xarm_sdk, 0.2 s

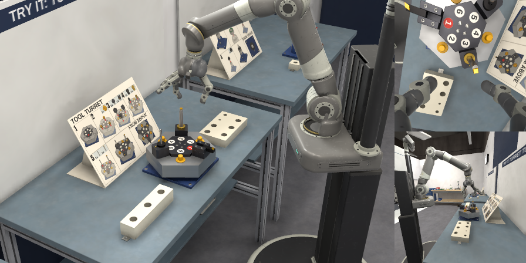R 520 -245 1077, 6 -3 -100, 94 -34 7, 73, tips 0 -51 176, 30 124 157, 0 45 177, -30 124 157. Base. Camera 699 1713 2133, -9 -84 -53, -99 10 1
arm.set_servo_cartesian([520.4, -245.3, 1076.6, 176.0, 0.1, 69.8])
arm.set_gripper_position(408)
arm.move_thumb(0.0, -51.0, 176.3)
arm.move_index(30.3, 124.5, 157.1)
arm.move_middle(0.0, 45.5, 176.8)
arm.move_ring(-30.3, 124.1, 157.2)
base.move(0.0, 0.0, 0.0)

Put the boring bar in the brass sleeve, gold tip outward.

arm.set_servo_cartesian([474.0, -242.5, 1080.2, 176.5, 0.1, 69.8])
arm.set_gripper_position(389)
arm.move_thumb(0.0, -48.1, 174.3)
arm.move_index(30.3, 123.7, 157.5)
arm.move_middle(0.0, 45.3, 176.9)
arm.move_ring(-30.3, 123.7, 157.5)
base.move(0.3, 0.0, 0.0)
